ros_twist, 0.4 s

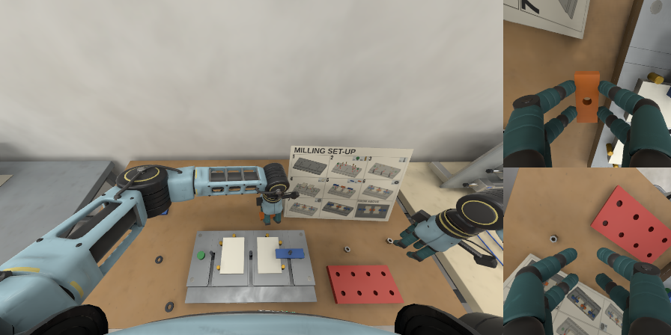R 272 -450 158, 0 0 -100, -57 82 0, 22, tips 19 -19 131, 19 19 131, -19 19 131, -19 -19 131. L 401 -67 79, 0 0 -100, -99 -17 0, 23, tips 19 20 130, 19 -20 131, -19 -20 130, -19 20 131. Base. Head 0 50. Camera 131 -3 667, 64 0 -76, 0 -100 0

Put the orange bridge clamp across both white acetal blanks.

right_twist: {linear: {x: -0.001, y: 0.000, z: 0.000}, angular: {x: 0.00, y: 0.00, z: 0.00}}
right_gripper: {position: 0.022}
right_thumb: {thumb_x: 0.000, thumb_y: 0.000, thumb_z: 0.000}
right_index: {index_x: 0.000, index_y: 0.000, index_z: 0.000}
right_middle: {middle_x: 0.000, middle_y: 0.000, middle_z: 0.000}
right_ring: {ring_x: 0.000, ring_y: 0.000, ring_z: 0.000}
left_twist: {linear: {x: -0.189, y: 0.097, z: 0.045}, angular: {x: 0.00, y: -0.01, z: -0.23}}
left_gripper: {position: 0.009}
left_thumb: {thumb_x: 0.000, thumb_y: 0.000, thumb_z: 0.000}
left_index: {index_x: 0.000, index_y: 0.000, index_z: 0.000}
left_middle: {middle_x: 0.000, middle_y: 0.000, middle_z: 0.000}
left_ring: {ring_x: 0.000, ring_y: 0.000, ring_z: 0.000}
cmd_vel: {linear: {x: 0.000, y: 0.000}, angular: {z: 0.000}}
head: {pan: 0.00, tilt: 0.00}
